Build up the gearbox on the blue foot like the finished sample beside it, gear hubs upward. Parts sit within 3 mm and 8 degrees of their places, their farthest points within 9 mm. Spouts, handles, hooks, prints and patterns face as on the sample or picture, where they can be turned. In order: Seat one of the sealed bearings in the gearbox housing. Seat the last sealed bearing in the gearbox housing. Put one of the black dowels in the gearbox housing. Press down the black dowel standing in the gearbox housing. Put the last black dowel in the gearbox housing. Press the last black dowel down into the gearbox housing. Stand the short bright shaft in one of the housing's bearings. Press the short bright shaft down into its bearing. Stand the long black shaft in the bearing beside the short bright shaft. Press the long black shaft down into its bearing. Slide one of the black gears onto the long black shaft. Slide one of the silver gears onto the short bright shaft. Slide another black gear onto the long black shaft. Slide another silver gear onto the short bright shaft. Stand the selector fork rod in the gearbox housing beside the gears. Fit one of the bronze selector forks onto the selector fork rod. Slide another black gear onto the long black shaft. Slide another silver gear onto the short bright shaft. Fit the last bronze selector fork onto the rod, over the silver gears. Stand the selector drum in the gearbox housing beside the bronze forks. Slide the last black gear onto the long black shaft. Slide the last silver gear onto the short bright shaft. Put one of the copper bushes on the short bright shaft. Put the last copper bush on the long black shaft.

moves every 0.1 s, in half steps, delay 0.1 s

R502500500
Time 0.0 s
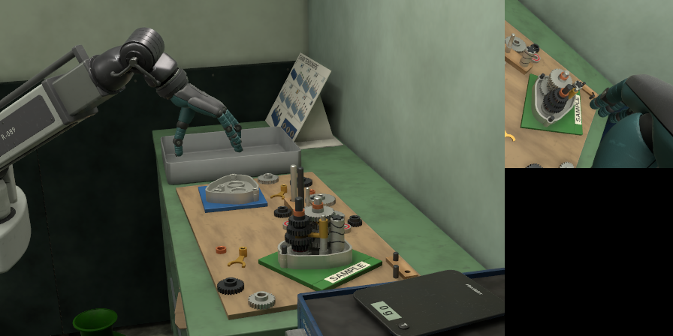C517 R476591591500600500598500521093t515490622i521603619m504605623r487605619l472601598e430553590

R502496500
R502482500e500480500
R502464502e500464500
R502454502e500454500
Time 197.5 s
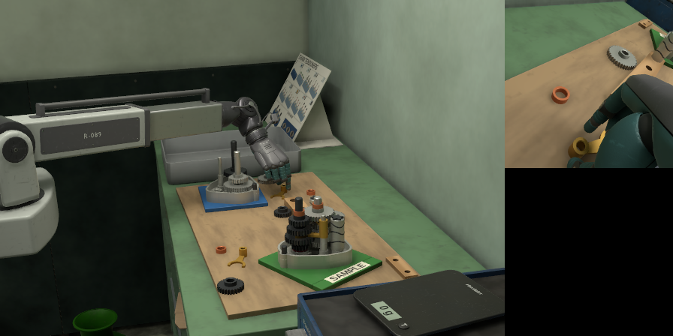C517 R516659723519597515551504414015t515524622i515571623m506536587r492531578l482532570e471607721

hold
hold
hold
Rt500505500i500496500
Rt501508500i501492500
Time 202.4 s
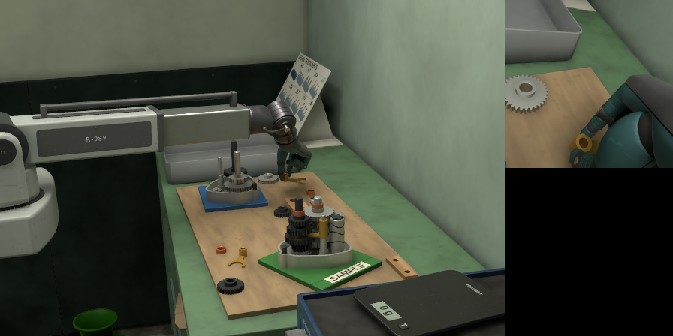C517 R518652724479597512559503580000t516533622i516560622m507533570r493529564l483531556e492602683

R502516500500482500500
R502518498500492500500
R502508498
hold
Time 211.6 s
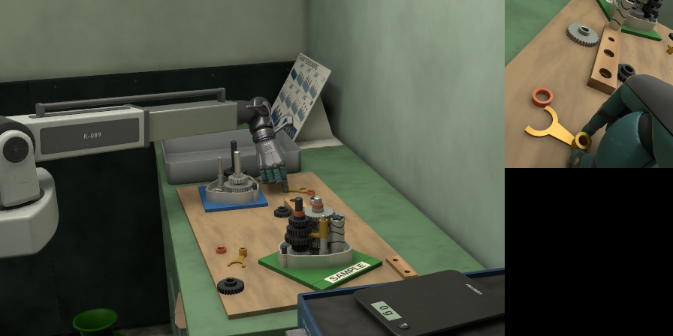C517 R517660724523597505509503400002t515532622i516563622m506536587r491532578l482533570e481609732

Rt501515494i502485496
Rm500498496r500499496l502499496
Rt501515495i502485496m501498496r500499496l502500496
Rt502515495m501498496r500499496l501500496
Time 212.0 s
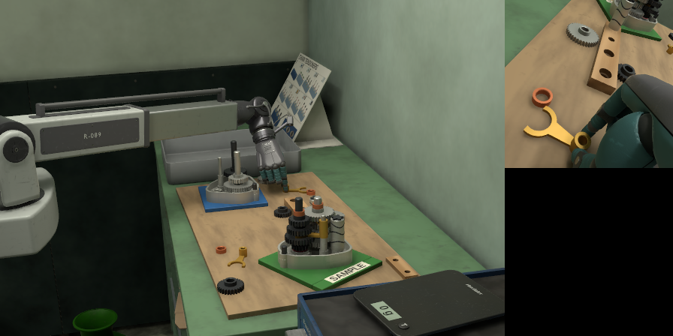C517 R517660724523597505509503400000t515534621i516561622m506534582r492530575l483531566e481609732

Rm501499496r500499496l501499496
Rt502517495i502486496m500499496r500499496l500499496
Rt499497503i499506502m500501503r500501503l499500503
R502488498t499496503i499507502r500501504l499501505
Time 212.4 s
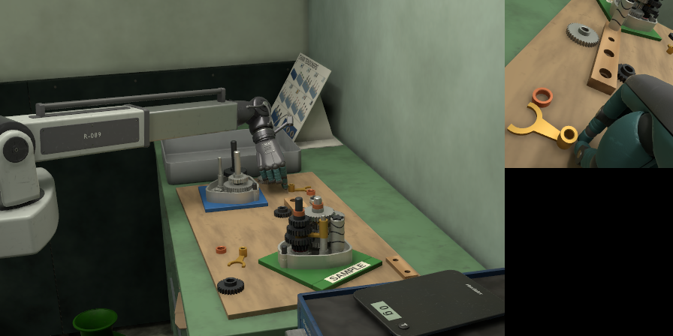C517 R517660724523597505509503400000t516541620i517552620m507533578r492529570l483531561e481609732

R502476498t499496502m500501503
Rm500501503r499501505l499501507
Rr499501503l500500505
Rm499501503l500501504
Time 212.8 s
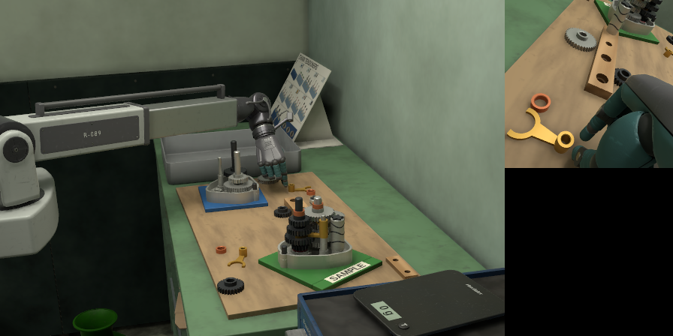C517 R517657724523597505509503400000t515537622i516558622m507534582r491531577l482532568e481607732

R504496498500498500500t500499499i500502500m499501503
R512488499500494500500t500495500i499505501
R518480501500490500500t500492500i499508501m500502503
R520476501500488500500t500489500i499510501
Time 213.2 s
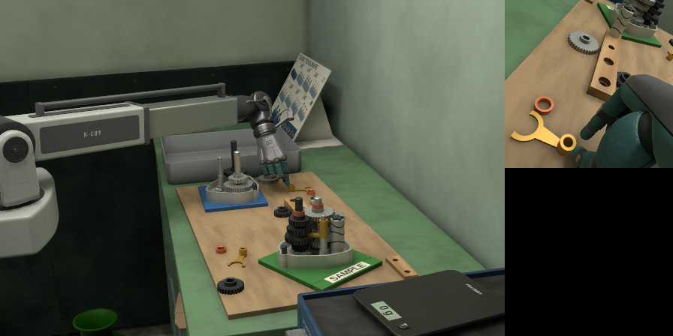C517 R518656724523597506512503401000t515534622i516562622m506535585r491531578l482532570e482606731

R518480499500490500500t500490500i499509501
R510490499
Rt500497500
hold
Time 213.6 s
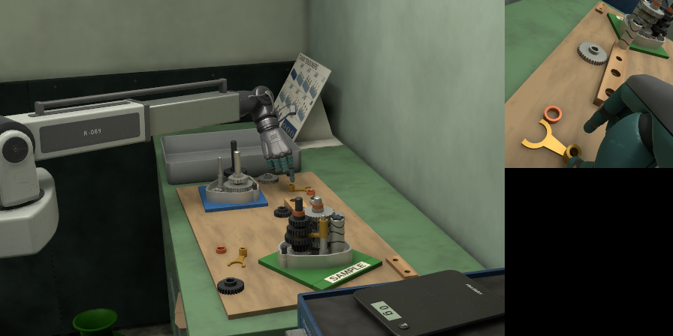C517 R521652725523597507518503402015t515524622i515571623m506537587r491531578l482532570e483603731

hold
R502516498
R504530498
R504536498
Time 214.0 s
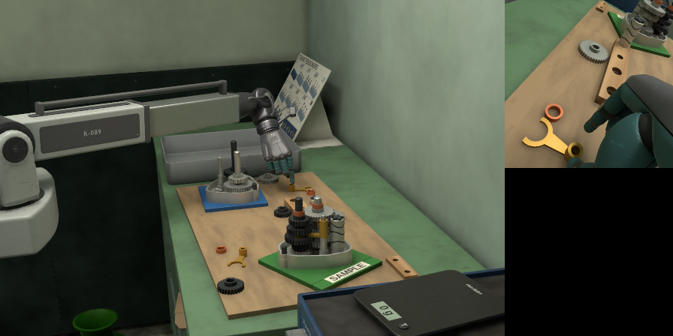C517 R521655725523597507518503402016t515523622i515572623m506537587r491531578l482532570e483604731

R502530498502498500500
R502518498
R500506498500500500500
R500500498
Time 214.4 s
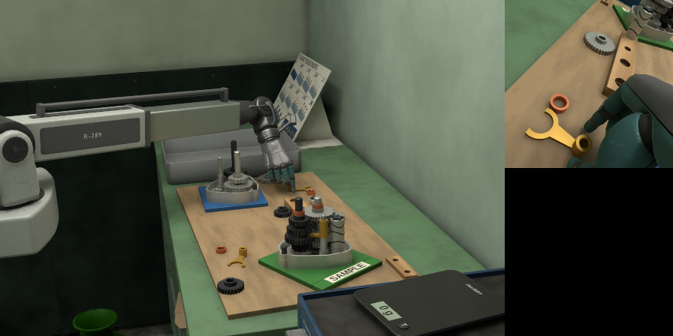C517 R521660724523597508518503402016t515523622i515572623m506537587r491531578l482532570e483609730

hold
Rt500503500i500494500
Rt500506500i501491499
Rt500509500
Rt500511500
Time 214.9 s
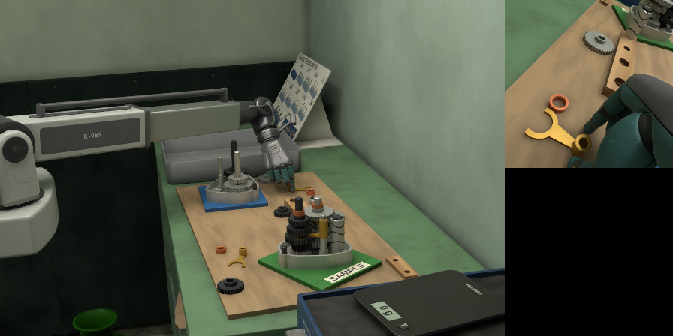C517 R521660724523597507518503402011t515526622i515567623m506537587r491531578l482532570e483609731

Rt500504500i500499500
Rt500499500i500498500
Rt501503498i500499500m500499499
Rt501510496i501493498m500498496r501499496l501499498
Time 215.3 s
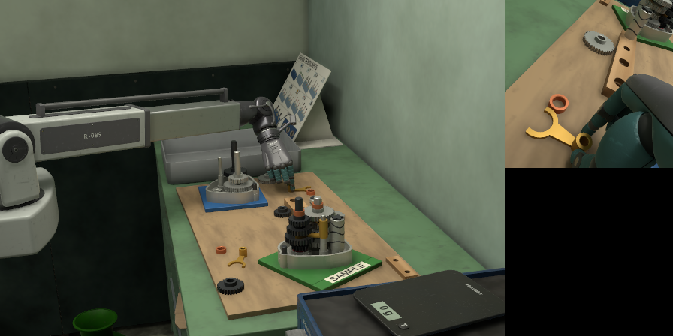C517 R521660724523597507518503402003t515532622i516564622m506537587r491531578l482532570e483609731

Rt502515494i502489497l502499496
Rm500498496
Rt502512496i502488497m500498496r500499496l502499496
Rm500498496r500499496l501499496
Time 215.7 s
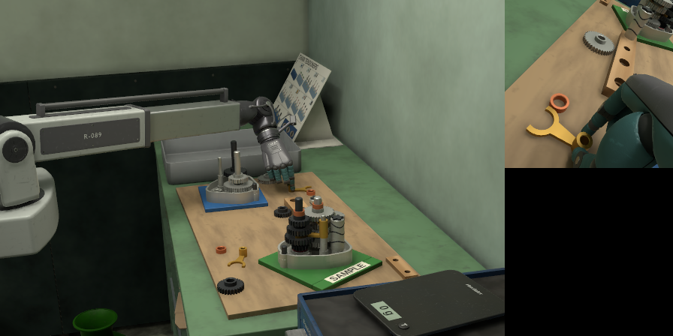C517 R521660724523597507518503402000t515535621i516563622m506535583r492531575l483531566e483609731

Rt501511497m500499496r500499496
R502496498t500504499i500495499m501499496r500499496l501499496
R502478498t500502500i500497500m501499496r500499496l501500497
R500456498t500503499m500499496r500499496l500501498
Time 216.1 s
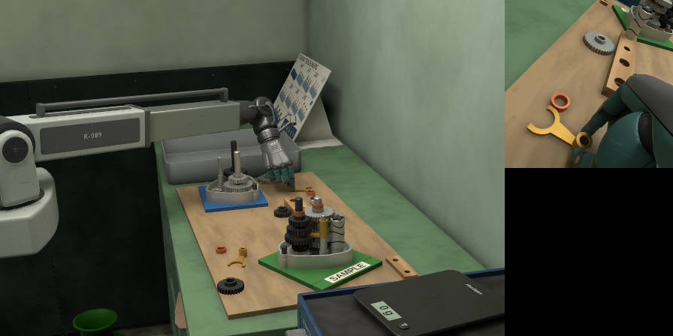C517 R521660724523597507518503402000t515534621i516563622m506533578r492529571l484530562e483609731

R496432496500498500500i501496499m500500497r500500496
R490414497500496500500t501507499i501493499
R479406494500492500500t501508498i501492498m500500498r500500497
R469408490500486500500t501510497i501491498m500500498r500500497l500500499
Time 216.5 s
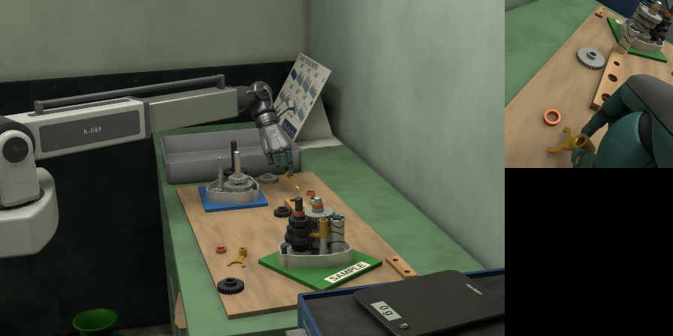C517 R520646724523597508520503402000t515534622i516563622m507533574r492529568l483531559e481597730

R455416487500480500500t501511496i501489497m500500497r500500496
R443426486500476500500t502513496i502488497l500500499
R431440483500472500500t501514495i502487496m500500498r500500497
R424454482500468500500i502486497l501500500
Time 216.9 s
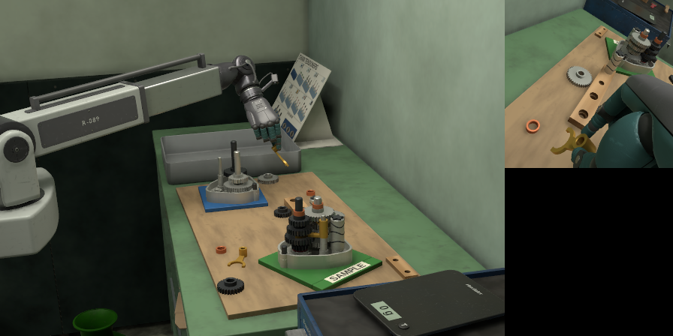C517 R510628722522597511533503406000t515535622i516562622m507533572r492529565l483531558e469581724

R420468480500466500500t502514495m500500499l501500500
R420478480500466500500
R420484480500466502500m500500499
R422484480500466502500
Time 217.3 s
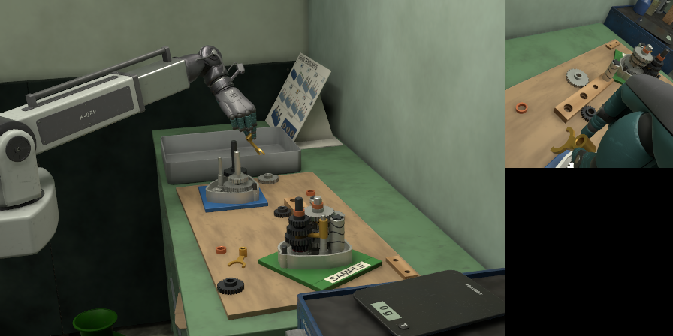C517 R492620718519597516556503417000t515534622i516561622m507533570r493529564l483531557e448575713

R428486481500468500500
R439490485500474500500
R455502489500482502500
R475516494500488502500
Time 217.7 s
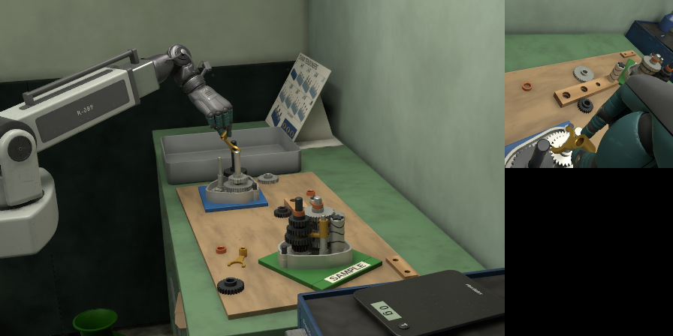C517 R476617715515597520574503433000t515534622i516561622m507533570r493529564l483531557e430573702

R492514495
hold
Rt502513495i502490497r499500498
Rt501509497i500495499
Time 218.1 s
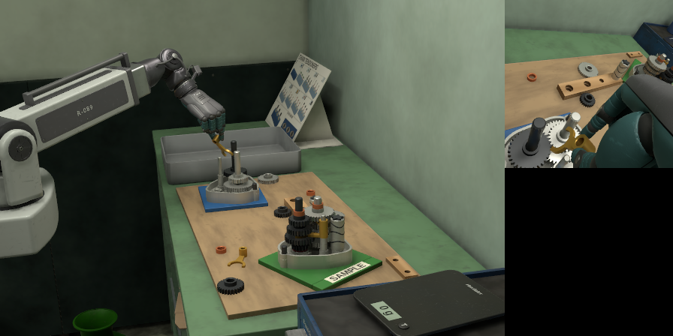C517 R472619714513597521578503437000t515534622i516561622m507533570r493529564l483531557e427575699

Rt501507498i500496499m500500501r499500499l500500501
Rt501506498m500500502l501500502
Ri501493499m500500503r500501500l501500503
Rm500500503r500501501
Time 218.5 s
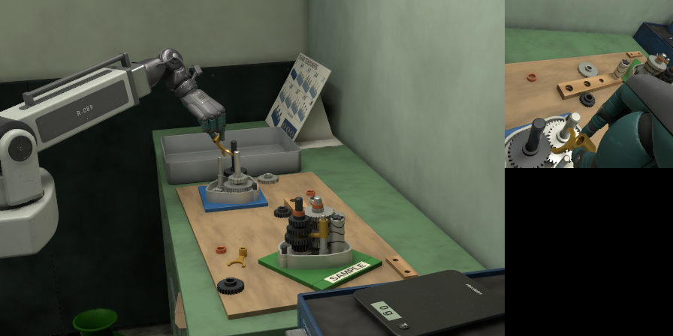C517 R472619714513597521577503437000t515535622i516563622m507533571r492529564l483531557e427575700

hold
hold
R504476498
R505450492500502500500
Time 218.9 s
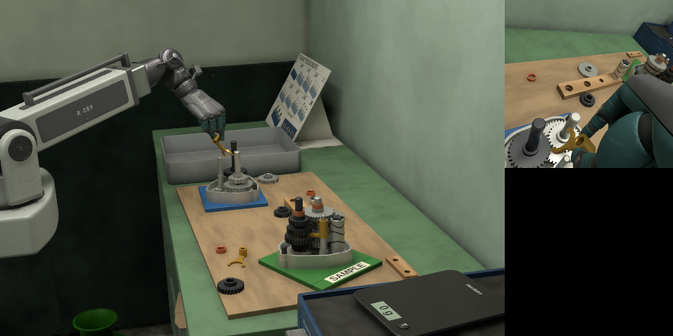C517 R472619714513597521577503437000t515534622i516562622m507533573r492530566l483531559e427575700

R512440477500510500500
R519444460500520500500
R524472450500526500500t501508497i501493498
R528504444500528500500t501510497i501492498m500500499r500500497l501500500
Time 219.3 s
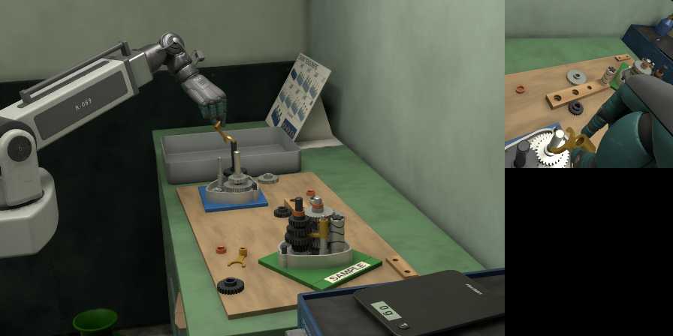C517 R474607709514597520572503431000t515534622i516562622m507533573r492530566l483531559e429565698

R530526440500530500500t501511496i501490497m500500498l500500499
R529536438500532500500t502512496i502488497m500500497
R529538438500532500500t502514495i502486497
R530538440498532500500r499500498
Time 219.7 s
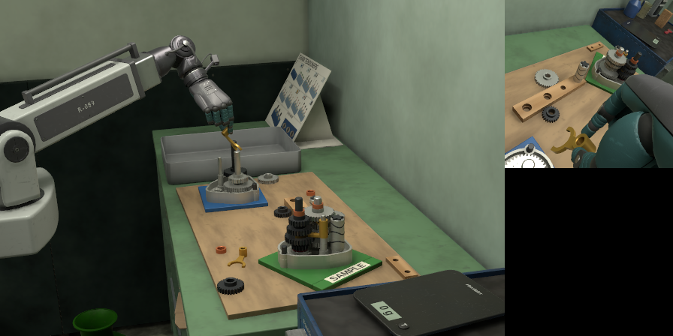C517 R480612697518597516555504417000t515535622i516562622m507533572r492529565l483531558e436569693

R530538440498532500500i502486496m500500499l501500500
R530538440500530500500t502515495
R530546440500530500500
R528554442500530500500
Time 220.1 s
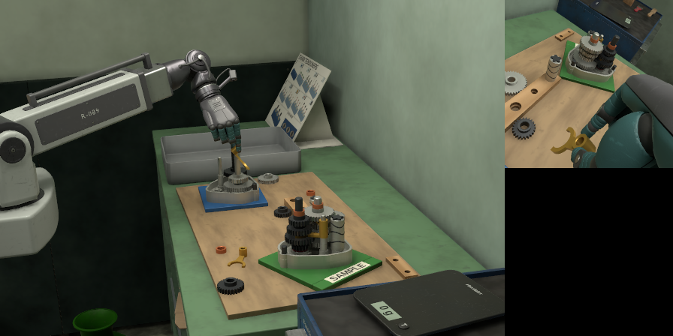C517 R487620683522597512534504406000t515535622i516562622m507533570r492529564l483531557e444575687

R524562450498526500500
R519572458498520500500
R514578471500514500500
R509578481500510500500
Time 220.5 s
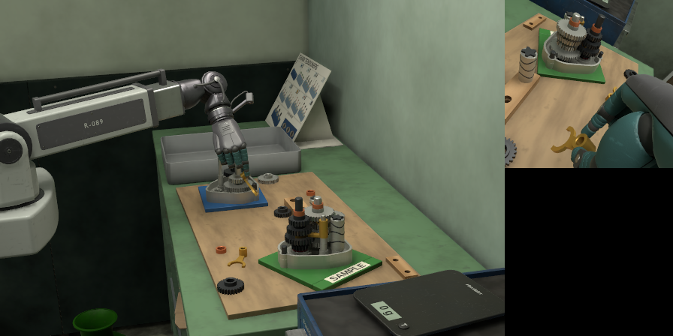C517 R492634672524597507515503401000t515535622i516562622m507533570r492529564l483531557e452587682

R505562490
R502544496
R496526498
R490516501
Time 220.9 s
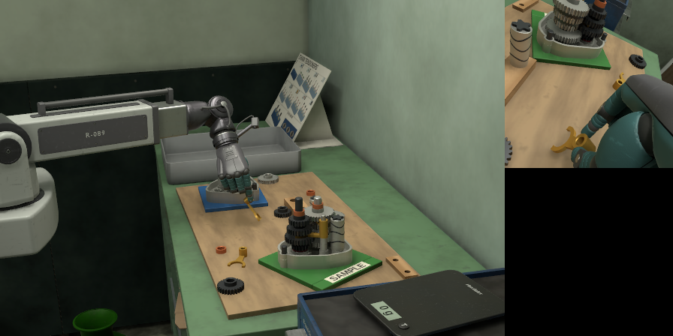C517 R493648670524597506510503401000t515535622i516562622m507533570r492529564l483531557e454598681

R484514501t501512495i502488497
R482518499t501513495i502487497
R482520499t501514494i502486496
R484520501t502513495
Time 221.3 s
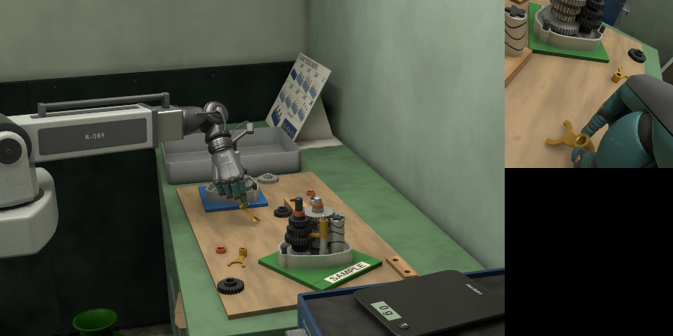C517 R489651670524597506511503401000t515535622i516562622m507533570r492529564l483531557e450601681

R486520501
R486522501t502512496i502488497
R488524501t501507498i501493499
R492522499t501506498i501495499m500500501r500500499l501500501
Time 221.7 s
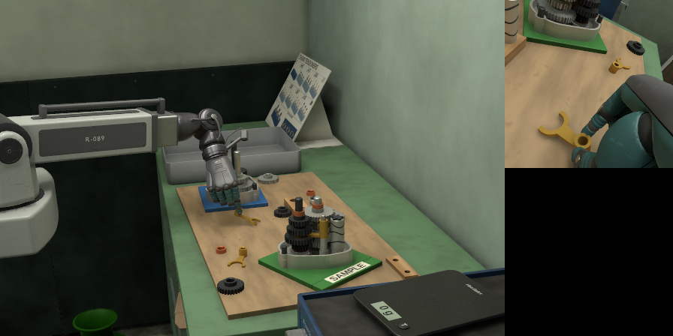C517 R485656671524597506511503401000t515535622i516562622m507533570r492529564l483531557e447605681

R494520498i501494499m500500502l501500502
R496516498m500500503r500500501l501500503
R500510498t500506498
hold
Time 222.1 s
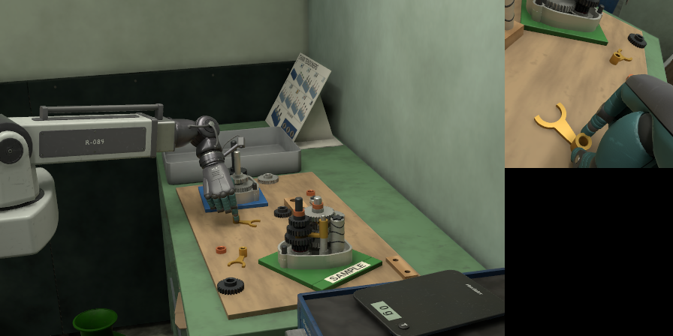C517 R483660671524597506511503401000t515534622i516562622m507533572r492529565l483530558e445608681

Rt501508498i501493499
Rt501510497i501491498m500500499r500500498l501501500
Rt501508498i501493499
Rt500503499i500498499r500500499l501500500
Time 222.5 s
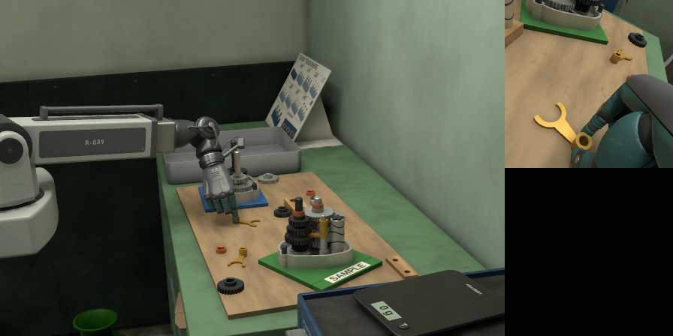C517 R483660671524597506511503401000t515534622i516562622m507533573r492529566l483531559e445608681

Rt500499500i500501500m500500501r500500501l500500501
Rm500500501
Rt500499500i500501500
Rt500499500i500501500
Rt500497500i499503501
Rt500493500i499507501m500501504r500500503l500500504
Rr499501505l500500506
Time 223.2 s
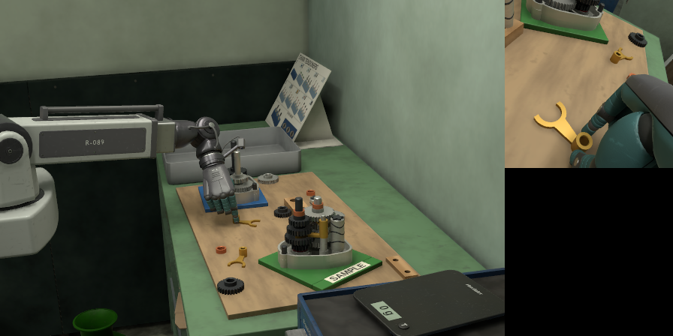C517 R483660671524597506511503401003t515531622i516565623m507533573r492529567l482531559e445608681

Ri500504500m500500507r499501506l500501505
Rm499501507r499502505l500502505
Rm499501506r500501503l500502504
R502498500m499501504r500501503l500501503
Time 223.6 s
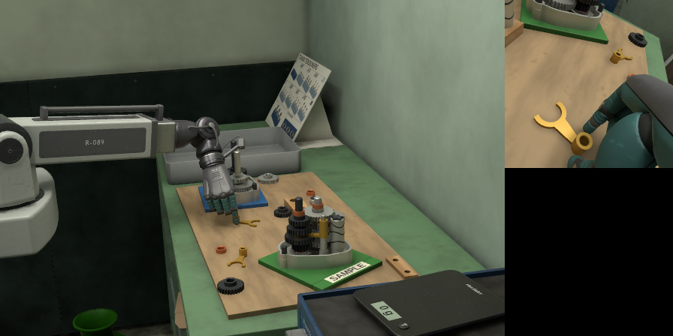C517 R483660671524597506511503401011t515526622i515570623m507534581r491531574l482532565e445608681

R502488500m500501503r500500502l500501502
R502478498m500501503r500500502l500500502
R502474498r500500502
R502476498m500501502
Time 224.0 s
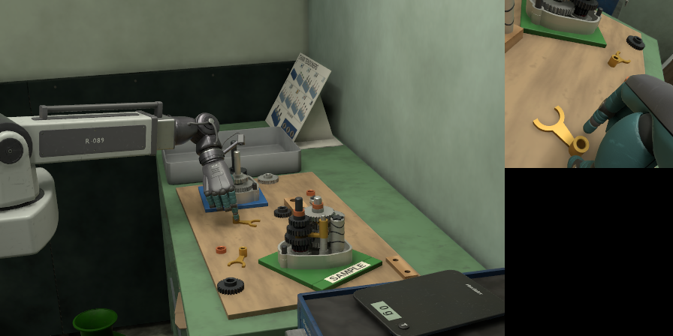C517 R483657671524597506511503401012t515525622i515570623m506535585r492531576l482532568e445606681

R502484498m500501501l500500502
hold
hold
hold
Rt500499500i500502500m500501501
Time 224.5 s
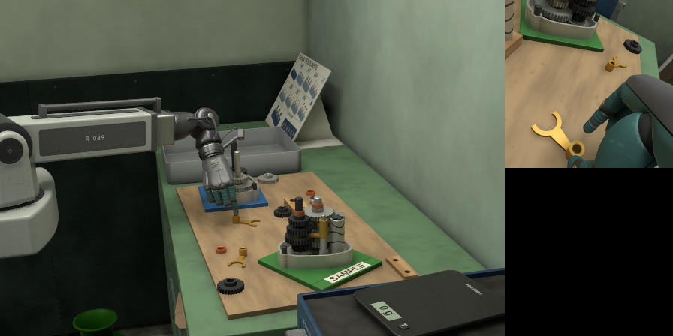C517 R483654671524597506511503401012t515525622i515570623m506536587r492531578l482532570e445603681

Rt500491501i501510500m499506511
Rt500479502i502521499m498525528
Rt500473501i504527498m498545535
Rt500475499i507524496m500559525
Rt500482498i506515497m502541512
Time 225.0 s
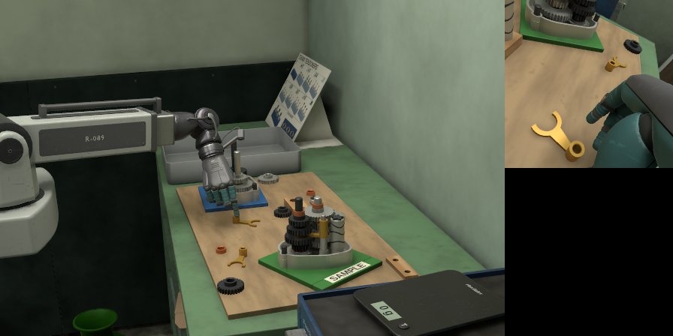C517 R483654671524597506511503401049t515508624i517589622m504557613r492531578l482532570e445604681

Rm502528500
Ri502502499m501512499
hold
R502500500500500504500t500503500i500497501m500497500
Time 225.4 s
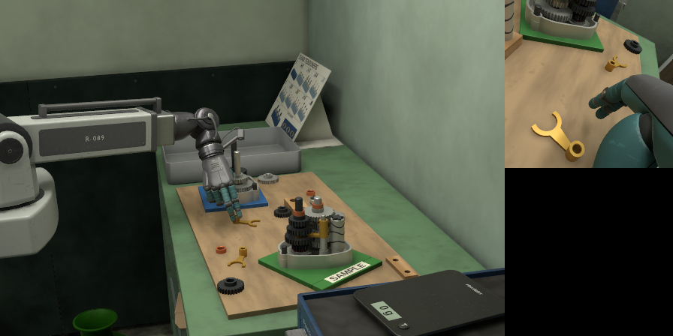C517 R483654671524597506511503401093t515491622i523603619m506602623r492531578l482532570e445604681

R504496498499500512500t500507500i500494502m500491500
R506494498497498520500t500510500i500491503m500489500
R508494497498496526500t500510499i500492502m500489499
R508492497498496526500t500510500i500492502m500490500
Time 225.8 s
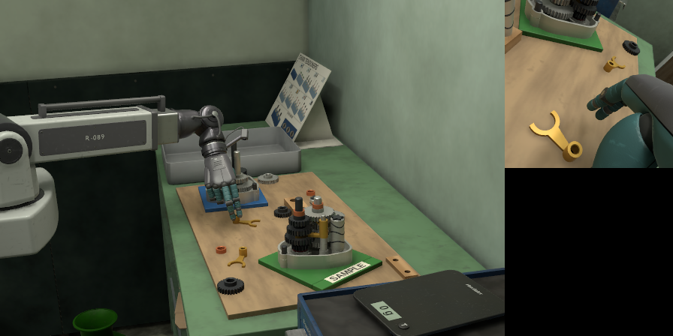C517 R483654670516599505511503401086t515497622i524598621m506597623r492531578l482532570e449602681

R508494497498498522500t500510500i500491502m500489500
R506496496499498514500t500511500i500490501m500489500
Ri500489500m500489500
Rt500507500i500490500m500489500
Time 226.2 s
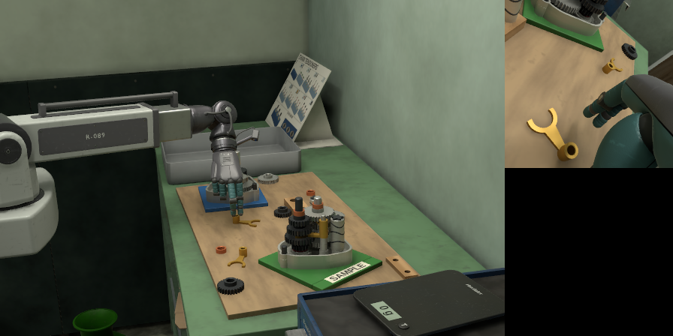C517 R484653670500600504513504401062t515509622i524587623m506584623r492531578l482532570e456600682

Rt500505500i500491500m500495500
Rt500505500i500495500m500495500
Rt500507500i500495500
Rt500498500m500499500
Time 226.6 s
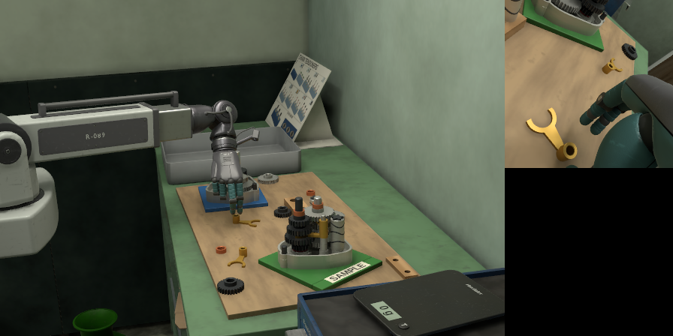C517 R484652670500600504513504401043t515516622i524576623m506574623r492531578l482532570e456600682

R502508500t500501499i500495499m500496499r500500499l501500500
R500524500t500499500i500498500m500499500r499500500l501500501
R500534500t500505500
R502534500t500505500
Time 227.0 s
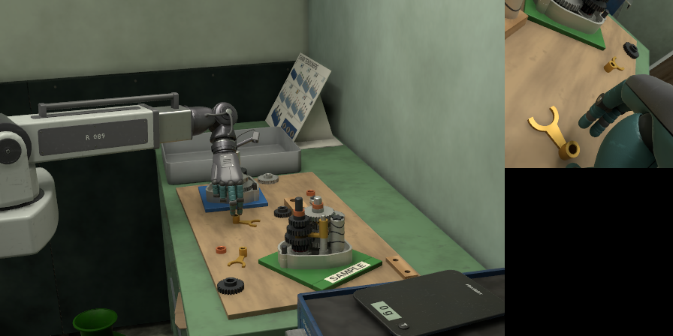C517 R484655670500600504513504401037t515518622i524571623m506571623r492531578l482532570e456602682

R502524500i500498500m500498500r500500499
R502510498i500501500m500501500r500500499
Ri500501500m500501500
R502500498
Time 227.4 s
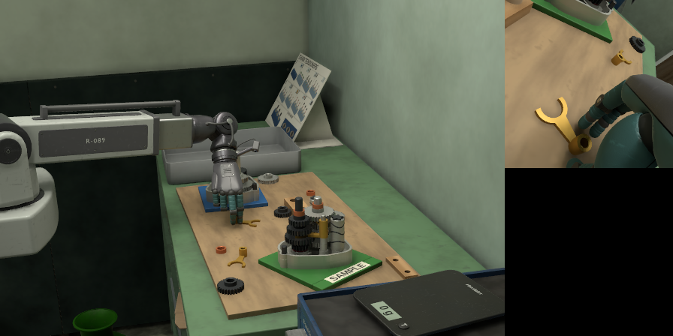C517 R484660670500600504513504401033t515523622i524571623m506570623r491531578l482532570e456606682

hold
Rt500503500i500495500m500496500
Rt500506500i500492500m500492500
Rt500509500i500489499m500490500
Rt500511500i500494500m500490500
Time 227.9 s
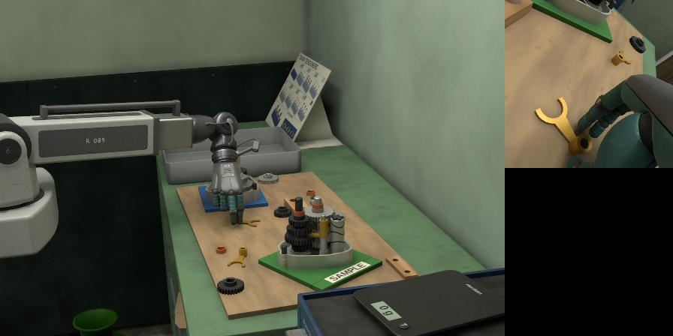C517 R484660670500600504513504401028t515525622i524568623m506569623r491531578l482532570e456606682

Rt500509500i500495499m500495500
Rt500503500m500496500
Rt500499500i500501500m500499500
Rt501505498i499498500m500496499r500499498l501500499
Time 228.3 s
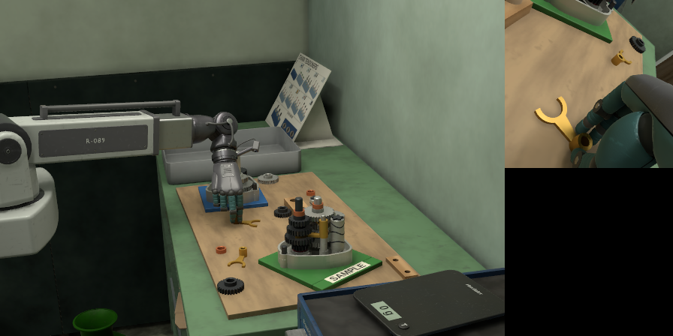C517 R484660670500600504513504401012t515534622i524562623m506560623r491531578l482532570e456606682

Rt501512495i499496499m500494497r500499496l501499497
Rt501510496m500495497l502499496
Rt500507497i500497499m500497498r500499496l502499496
Rt501508497i499496499m500496498r500499496l502500496
